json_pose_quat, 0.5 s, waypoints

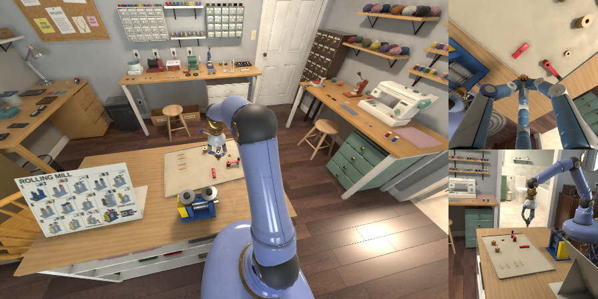R 553 77 201, 1 -2 -100, 33 -94 3, 10, tips 0 -11 146, 11 6 146, -12 7 146. Base. Camera 20 137 784, 69 -12 -72, -17 -98 0
{"arm": {"position": [0.553, 0.077, 0.201], "rotation": [0.012, 0.986, 0.169, 0.005], "gripper": 0.010, "thumb": [0.000, -0.011, 0.146], "index": [0.011, 0.006, 0.146], "middle": [-0.012, 0.007, 0.146]}, "base": [0.000, 0.000, 0.000]}

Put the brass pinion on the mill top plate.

{"arm": {"position": [0.405, 0.172, 0.229], "rotation": [0.014, 0.990, 0.143, -0.002], "gripper": 0.000, "thumb": [0.000, 0.007, 0.135], "index": [-0.011, -0.006, 0.130], "middle": [0.011, -0.007, 0.130]}}
